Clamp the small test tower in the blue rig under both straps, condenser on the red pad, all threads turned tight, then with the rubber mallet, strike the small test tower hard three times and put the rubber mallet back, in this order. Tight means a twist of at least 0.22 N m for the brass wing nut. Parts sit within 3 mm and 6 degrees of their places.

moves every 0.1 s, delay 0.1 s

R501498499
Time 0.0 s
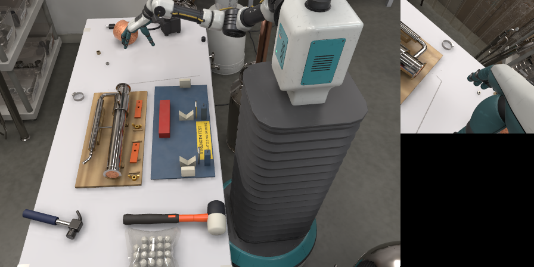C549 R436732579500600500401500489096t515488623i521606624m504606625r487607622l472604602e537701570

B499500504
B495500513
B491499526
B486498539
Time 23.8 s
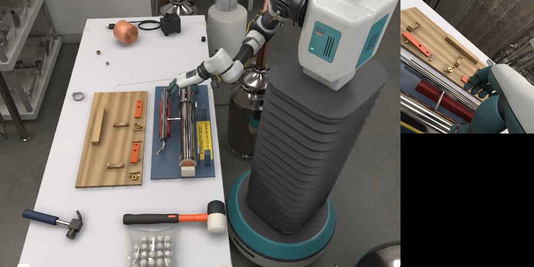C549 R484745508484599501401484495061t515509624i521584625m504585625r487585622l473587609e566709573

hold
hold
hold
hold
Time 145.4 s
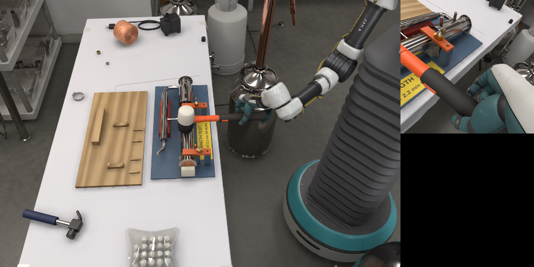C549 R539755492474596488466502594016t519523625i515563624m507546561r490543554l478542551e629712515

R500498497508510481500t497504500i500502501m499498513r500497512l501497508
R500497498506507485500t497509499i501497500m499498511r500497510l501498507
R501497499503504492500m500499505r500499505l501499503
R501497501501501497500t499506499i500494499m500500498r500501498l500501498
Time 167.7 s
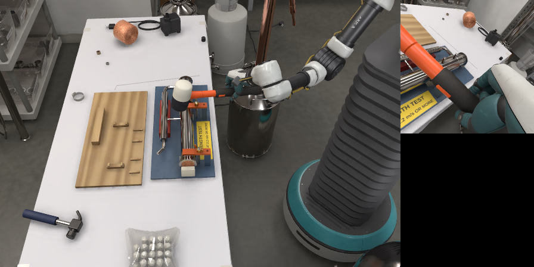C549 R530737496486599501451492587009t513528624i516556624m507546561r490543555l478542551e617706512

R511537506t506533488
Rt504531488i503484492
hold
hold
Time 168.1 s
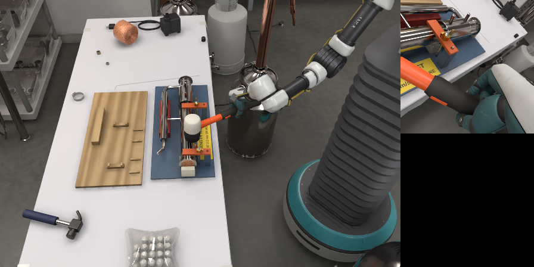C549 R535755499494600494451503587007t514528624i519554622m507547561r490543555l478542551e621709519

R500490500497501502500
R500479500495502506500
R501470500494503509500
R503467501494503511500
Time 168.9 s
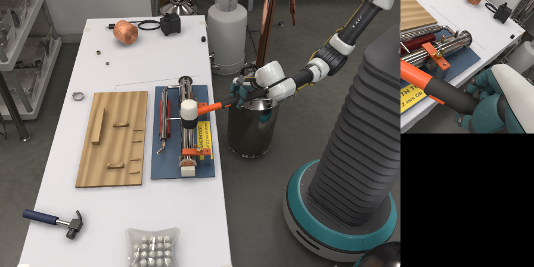C549 R535739499478597486455503589009t515527625i521556623m507546560r490543554l478542550e624711524

R501464497496503515500
R498464493496503515500
R495462490497503516500
R493460487498503516500t500529489
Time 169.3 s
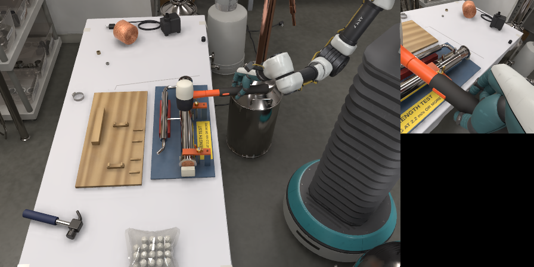C549 R534726497463591483459500591009t519529625i516559624m507546560r490543554l478542550e625711524

R496469489498502513500
R499481493499501509500t496529489i504478489
hold
hold
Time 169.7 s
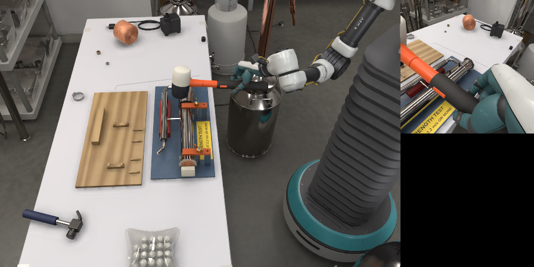C549 R531717493453587484461496592009t519529625i517559625m507546560r490543555l478542551e625711519

Rt495529489
hold
B503498501
B509496504
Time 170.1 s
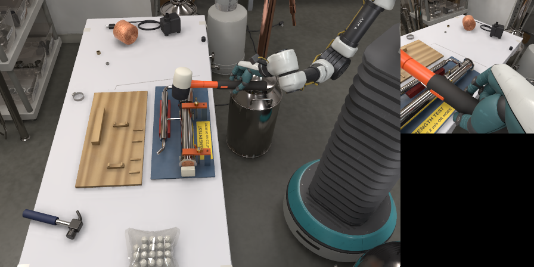C549 R531717494453586484461496592010t518527625i520558624m507546560r490544555l478542551e625711518

B515493506
Rt495531488 B521490509
B526488511
R499499499498500504500 B531486513
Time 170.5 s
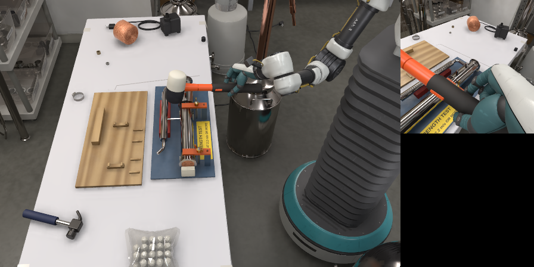C549 R525717488453586483459496591010t518527625i520558624m507546560r490544555l478542551e619711516

R500498499498500505500 B536483515
R502496499498500506500 B541481517
R500496499498500505500 B544480519
R501497499 B547479520
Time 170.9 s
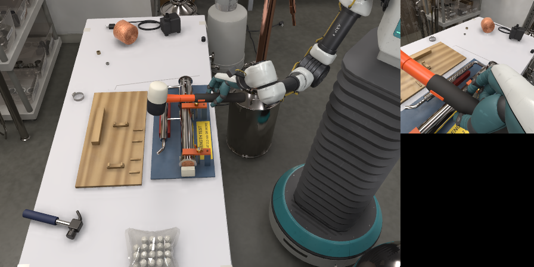C549 R508717475452585479455497589010t518527625i520558624m507546560r490544555l478542551e603711508

B550477521
R501497499499500504500 B552476522
B553476522
B553476522
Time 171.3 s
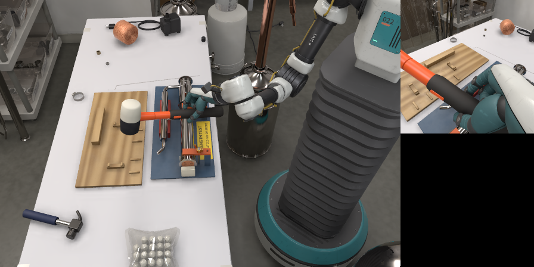C549 R488717456453585475450497587010t518527625i520558624m507546560r490544555l478542551e582711495

Rt494531488 B553476522
B552476522
B550477521
B548479520
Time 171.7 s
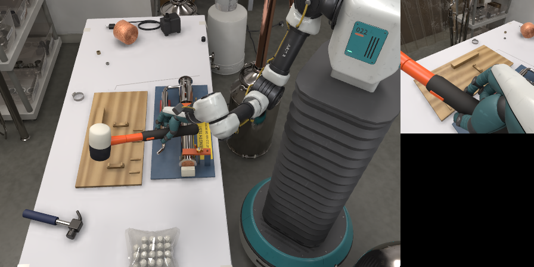C549 R468717435454585473444497583010t517527625i520558624m507546560r490544555l478542551e559711480

B545480519
B541481518
B537482516
B533485514
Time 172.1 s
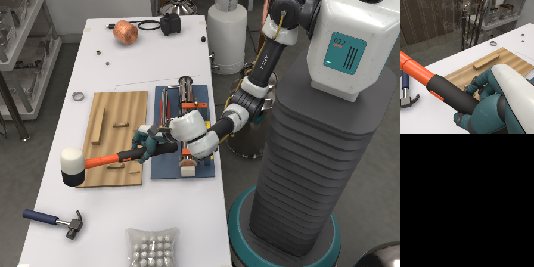C549 R453717416456585470440497580010t517527625i520558624m507546560r490544555l478542551e541711466

B528487511
B522490509
B516492507
B510495505
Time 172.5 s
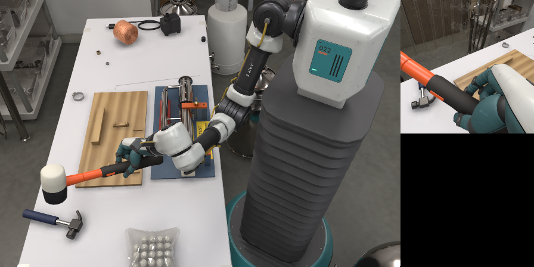C549 R444718404457585469437497578010t517527625i520558624m507546560r490544555l478542551e529711456

hold
Rt493531488
hold
hold
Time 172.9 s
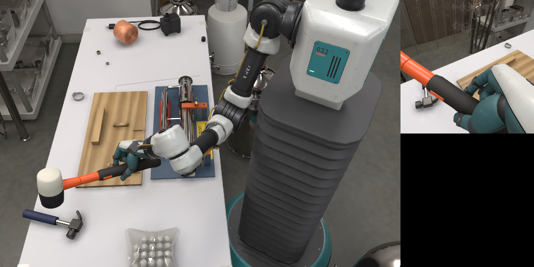C549 R443717403457585468437497578010t517527625i520558624m507546560r490544555l478542551e527711454

hold
R500497500498500503500
hold
R502496501
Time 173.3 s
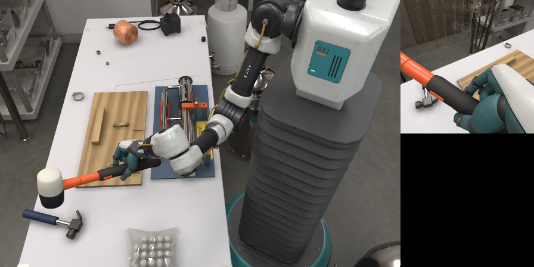C549 R443717403457585468437497578010t517527625i520558624m507546560r490544555l478542551e527711454

hold
hold
R505499504499488502500
R507502507500476502500
R509504509501469501500
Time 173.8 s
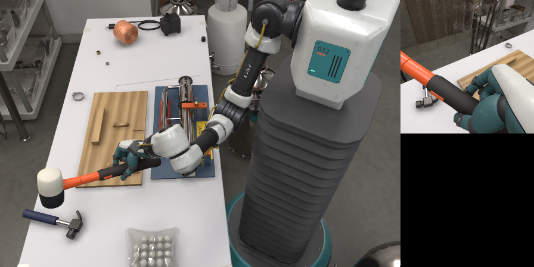C549 R443718403459585467434497575010t517527625i520558624m507546560r490544555l478542551e527712456

R509502509501468501500
R509502508501468501500
R509503507501469501500
R509504506501469501500
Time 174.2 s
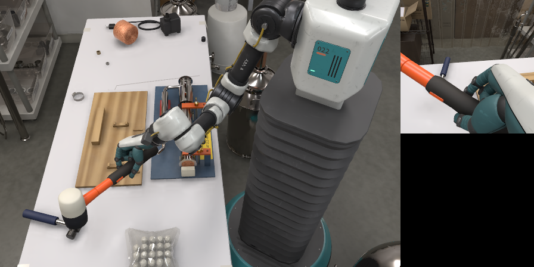C549 R447721406478587457409497541010t516526625i520557624m507546560r490544555l478542551e523712477

R509504506501469501500
R509503506501468501500
R509503506500469501500
R508503505500469501500
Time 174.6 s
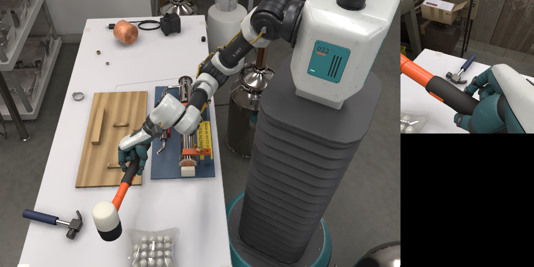C549 R451724408499590457400496494010t516526625i520557624m507546560r490544555l478542551e509696505

R508504505500469500500
R508504504501469500500
R508505503501469500500
R508505502501469501500
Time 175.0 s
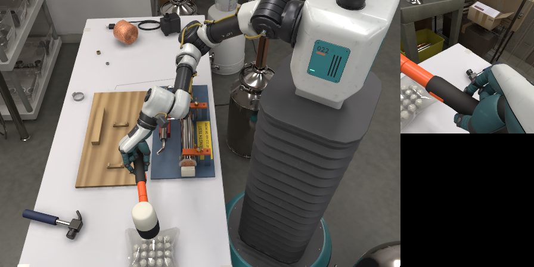C549 R454726411514592464409497458010t516526625i520557624m507546560r490544555l478542551e497678515

R508505502500469501500
R507505502500470501500
R506505502500472501500
R507505502500472501500
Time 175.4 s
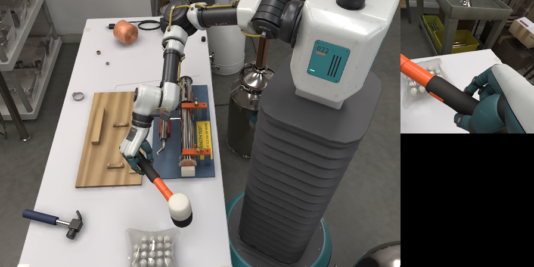C549 R458729413524594478434499424010t516526625i520557624m507546560r490544555l478542551e488661516

R509505502501471500500
R511505503501470500500
R513504502500469500500
R513504503500468500500
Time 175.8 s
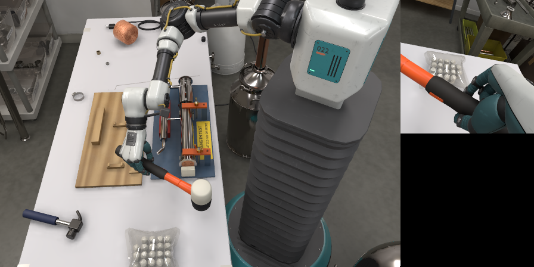C549 R461732415526596491468500405010t516526625i520557624m507546560r490544555l478542551e487664513

R513504503501468500500
R513505503501469500500
R512507503501471500500
R509515503501477499500
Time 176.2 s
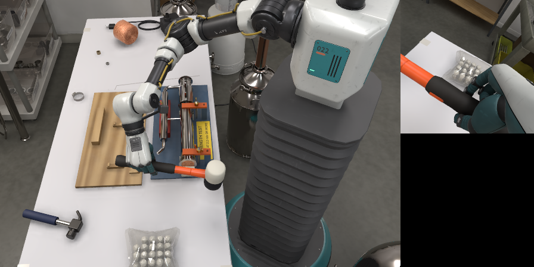C549 R465735417523597504510502400010t516526625i520557624m507546560r490544555l478542551e489675507

R506525502501486498500
R504533501501494497500
R502537500501498497500
R502528500
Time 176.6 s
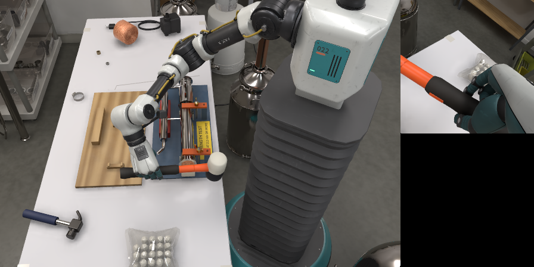C549 R467745418519598510532503405010t516526625i520557624m507546560r490544555l478542551e494687499

R502513500
hold
hold
hold
